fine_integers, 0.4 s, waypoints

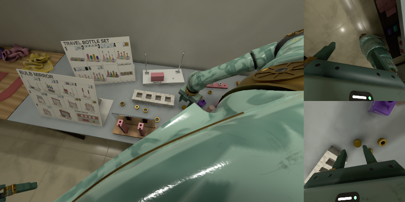R 245 -398 59, 1 4 -100, -98 -19 -1, 50. L 270 398 187, 0 -1 -100, 0 -100 1, 110. Base. Head -35 60. Camera 90 -38 658, 41 -29 -87, -57 -82 0
24481,-39756,5913,-23920,19829,293,5034,27027,39808,18741,31356,2,75,11000,0,0,0,-6100,10468

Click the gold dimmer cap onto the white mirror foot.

22743,-39785,5320,-24573,19435,253,5034,27050,39800,18690,31421,3,6,11000,8,7,12,-6100,10463
